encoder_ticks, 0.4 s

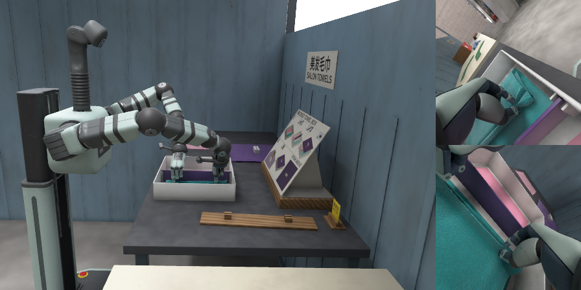R joints 110 7 43 62 9 -49 -88, 575 10 834, -1 -1 -100, -2 100 -1, 0, tips 13 35 102, 13 52 104, 5 38 53, -9 36 47. L joints 119 29 55 115 23 -16 -87, 409 9 834, 1 -1 -100, -1 100 -1, 0, tips 14 -30 103, 16 -46 104, 5 -38 53, -9 -36 47. Torso joints 611. Base. Camera 561 -1261 1329, 1 97 -26, 100 0 3
3302,2123,2542,2755,2153,1495,1042,0,13,35,102,13,52,104,5,38,53,-9,36,47,3405,2376,2673,3358,2308,1871,1063,0,14,-30,103,16,-46,104,5,-38,53,-9,-36,47,611,0,0,2048

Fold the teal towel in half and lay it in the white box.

3304,2125,2542,2756,2153,1494,1042,0,14,39,101,15,44,102,5,37,54,-9,36,48,3407,2375,2674,3358,2309,1868,1065,0,14,-38,101,15,-39,101,5,-37,54,-9,-35,48,611,0,0,2048
